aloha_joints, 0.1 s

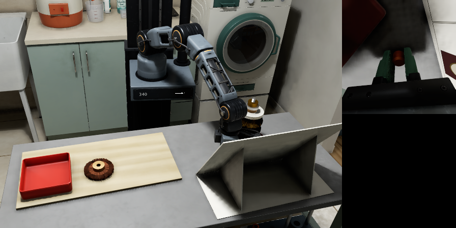R joints -23 60 62 0 59 121, 607 229 21, -1 0 -100, 99 -15 -1, 21. Torso joints 524. Camera 1489 -114 814, -82 12 -57, 12 99 4
[-0.395, 1.044, 1.075, 0.000, 1.030, 2.113, 0.22, 0.524]

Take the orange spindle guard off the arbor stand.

[-0.398, 1.054, 1.079, -0.003, 1.014, 2.115, 0.00, 0.524]
